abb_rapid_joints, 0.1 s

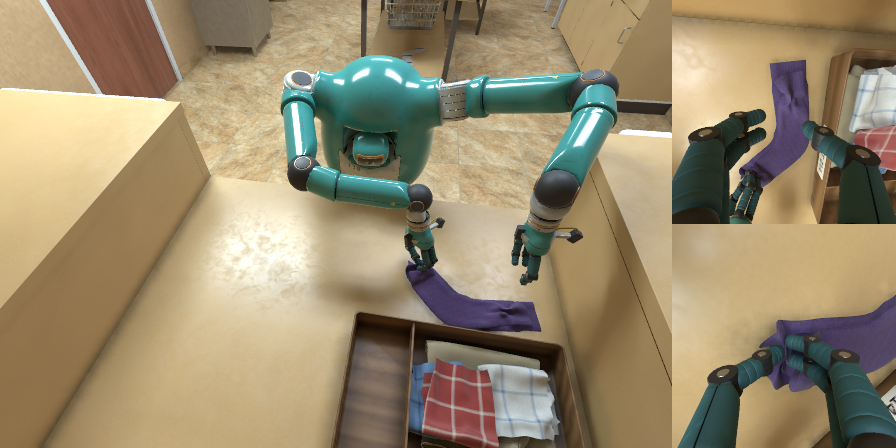R joints 98 7 -74 78 72 -79 46, 420 197 19, 15 17 -97, 68 69 23, 0, tips 0 -8 143, 12 10 145, -12 9 145. L joints 129 90 -118 98 -75 74 27, 491 418 162, 13 7 -99, 99 -1 13, 39, tips 0 29 146, 12 -28 147, -12 -28 147. Torso joints 458. Base. Camera 1010 120 878, -62 -17 -77, -22 98 -5
T_ROB_R: MoveAbsJ [98.2,7.0,-73.9,77.7,71.6,-79.0,45.6], vmax, fine, tool0;
T_ROB_R: g_MoveTo 0.2;
T_ROB_R: Set_thumb [0.0,-8.0,142.9];
T_ROB_R: Set_index [11.5,9.6,144.9];
T_ROB_R: Set_middle [-11.5,9.1,144.8];
T_ROB_L: MoveAbsJ [129.3,90.4,-117.5,98.0,-75.2,73.9,26.7], vmax, fine, tool0;
T_ROB_L: g_MoveTo 39.3;
T_ROB_L: Set_thumb [0.0,28.7,145.6];
T_ROB_L: Set_index [11.5,-27.8,146.7];
T_ROB_L: Set_middle [-11.5,-27.6,146.9];
Set_torso [457.6];
Set_base [0.0,0.0,0.0];

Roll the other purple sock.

T_ROB_R: MoveAbsJ [98.0,6.8,-74.2,77.3,71.4,-78.7,45.4], vmax, fine, tool0;
T_ROB_R: g_MoveTo 0.0;
T_ROB_R: Set_thumb [0.0,8.2,134.1];
T_ROB_R: Set_index [11.5,-4.2,138.5];
T_ROB_R: Set_middle [-11.5,-4.3,138.5];
T_ROB_L: MoveAbsJ [129.3,90.4,-117.5,97.9,-75.2,73.9,26.6], vmax, fine, tool0;
T_ROB_L: g_MoveTo 39.6;
T_ROB_L: Set_thumb [0.0,28.2,145.5];
T_ROB_L: Set_index [11.5,-28.2,146.7];
T_ROB_L: Set_middle [-11.5,-27.0,146.9];
Set_base [-0.1,0.0,0.0];
